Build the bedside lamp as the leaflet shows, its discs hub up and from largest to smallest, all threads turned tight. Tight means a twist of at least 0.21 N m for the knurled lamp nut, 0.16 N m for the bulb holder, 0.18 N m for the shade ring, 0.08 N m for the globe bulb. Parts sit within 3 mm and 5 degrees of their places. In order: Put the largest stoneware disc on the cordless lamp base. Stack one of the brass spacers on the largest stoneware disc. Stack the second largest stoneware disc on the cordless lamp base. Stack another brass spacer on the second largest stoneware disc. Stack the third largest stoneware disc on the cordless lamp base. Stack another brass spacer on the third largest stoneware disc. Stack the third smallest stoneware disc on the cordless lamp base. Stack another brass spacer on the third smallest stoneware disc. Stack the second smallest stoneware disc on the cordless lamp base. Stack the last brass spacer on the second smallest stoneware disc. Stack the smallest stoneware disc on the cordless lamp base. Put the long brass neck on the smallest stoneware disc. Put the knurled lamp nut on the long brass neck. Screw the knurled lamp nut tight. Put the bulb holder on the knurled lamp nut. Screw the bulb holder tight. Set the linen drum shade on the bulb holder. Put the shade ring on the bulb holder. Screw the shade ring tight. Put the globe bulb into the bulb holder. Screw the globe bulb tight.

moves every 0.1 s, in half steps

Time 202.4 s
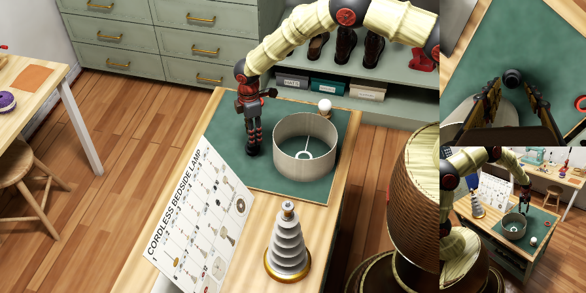C549 R494827543500600500472500596051e559683508

R499542498
R503534497
R502520499
hold
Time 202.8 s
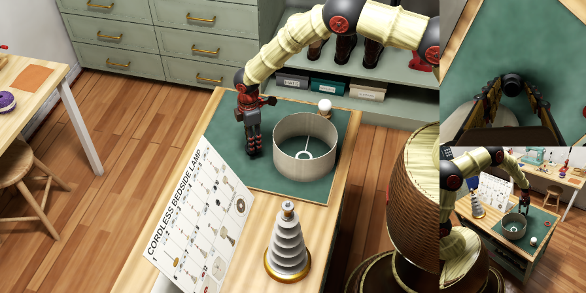C549 R493835543500600500472500596051e557688509

hold
hold
R502496499500500500467
hold
hold
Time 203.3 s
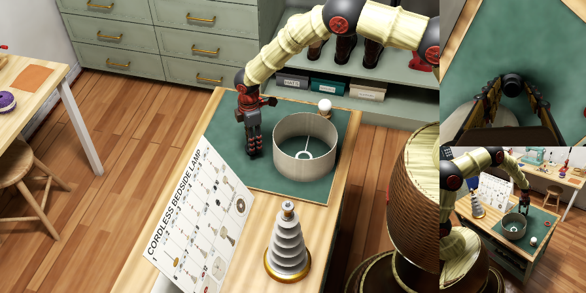C549 R494835543500600500472500596051e557688509

hold
hold
hold
hold
